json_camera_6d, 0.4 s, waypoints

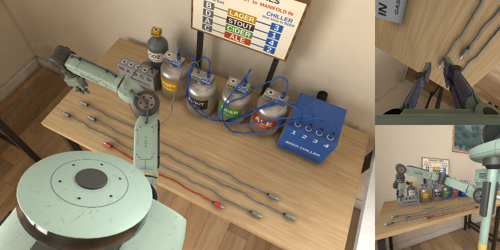R -461 -168 1295, 1 32 95, 1 95 -32, 28. Base. Camera 1950, 1 -52 -85
{"arm": {"position": [-0.461, -0.168, 1.295], "rotation": [1.000, -0.013, -0.004, 0.011, 0.947, -0.321], "gripper": 0.028}, "base": [0.000, 0.000, 0.000]}

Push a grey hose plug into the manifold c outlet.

{"arm": {"position": [-0.513, -0.147, 1.354], "rotation": [0.897, 0.385, -0.218, -0.442, 0.770, -0.460], "gripper": 0.028}, "base": [0.000, 0.000, 0.000]}
